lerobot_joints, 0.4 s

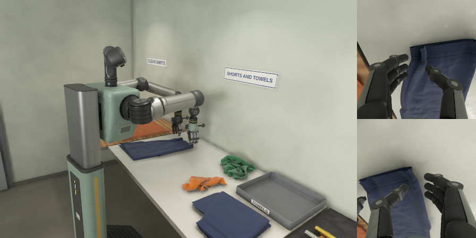R joints 97 12 -112 66 -70 14 -102, 642 -83 71, 3 5 -100, -38 -92 -6, 34, tips 0 -27 145, 23 25 146, 0 25 146, -23 25 147. L joints 99 4 -126 52 -63 29 -150, 679 95 70, 1 -4 -100, -39 -92 4, 36, tips 0 28 145, 23 -26 146, 0 -26 147, -23 -26 147. Torso joints 706. Base. Camera -564 -1098 722, 69 66 -30, 70 -71 5
{"right_j1.pos": 96.9, "right_j2.pos": 12.0, "right_j3.pos": -112.2, "right_j4.pos": 66.1, "right_j5.pos": -69.8, "right_j6.pos": 14.4, "right_j7.pos": -101.8, "right_grip.pos": 27, "right_thumb_x.pos": 0.0, "right_thumb_y.pos": -26.8, "right_thumb_z.pos": 144.6, "right_index_x.pos": 23.0, "right_index_y.pos": 24.9, "right_index_z.pos": 146.4, "right_middle_x.pos": 0.0, "right_middle_y.pos": 24.8, "right_middle_z.pos": 146.5, "right_ring_x.pos": -23.0, "right_ring_y.pos": 24.7, "right_ring_z.pos": 146.7, "left_j1.pos": 99.3, "left_j2.pos": 4.0, "left_j3.pos": -126.0, "left_j4.pos": 52.4, "left_j5.pos": -63.5, "left_j6.pos": 29.3, "left_j7.pos": -150.4, "left_grip.pos": 28, "left_thumb_x.pos": 0.0, "left_thumb_y.pos": 28.0, "left_thumb_z.pos": 144.7, "left_index_x.pos": 23.0, "left_index_y.pos": -26.0, "left_index_z.pos": 146.4, "left_middle_x.pos": 0.0, "left_middle_y.pos": -25.6, "left_middle_z.pos": 146.6, "left_ring_x.pos": -23.0, "left_ring_y.pos": -25.6, "left_ring_z.pos": 146.7, "t1.pos": 706.4, "forward.pos": 0.0, "left.pos": 0.0, "turn_left.pos": 0.0}

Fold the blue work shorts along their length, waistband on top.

{"right_j1.pos": 96.0, "right_j2.pos": 9.4, "right_j3.pos": -113.0, "right_j4.pos": 61.5, "right_j5.pos": -69.6, "right_j6.pos": 16.2, "right_j7.pos": -103.4, "right_grip.pos": 27, "right_thumb_x.pos": 0.0, "right_thumb_y.pos": -27.3, "right_thumb_z.pos": 144.6, "right_index_x.pos": 23.0, "right_index_y.pos": 24.2, "right_index_z.pos": 147.1, "right_middle_x.pos": 0.0, "right_middle_y.pos": 25.1, "right_middle_z.pos": 146.5, "right_ring_x.pos": -23.0, "right_ring_y.pos": 24.8, "right_ring_z.pos": 146.6, "left_j1.pos": 98.1, "left_j2.pos": 0.3, "left_j3.pos": -128.0, "left_j4.pos": 47.2, "left_j5.pos": -64.1, "left_j6.pos": 32.0, "left_j7.pos": -151.2, "left_grip.pos": 29, "left_thumb_x.pos": 0.0, "left_thumb_y.pos": 27.4, "left_thumb_z.pos": 144.4, "left_index_x.pos": 23.0, "left_index_y.pos": -26.1, "left_index_z.pos": 146.4, "left_middle_x.pos": 0.0, "left_middle_y.pos": -26.2, "left_middle_z.pos": 145.8, "left_ring_x.pos": -23.0, "left_ring_y.pos": -26.0, "left_ring_z.pos": 145.9, "t1.pos": 706.4, "forward.pos": 0.0, "left.pos": -0.1, "turn_left.pos": 0.0}
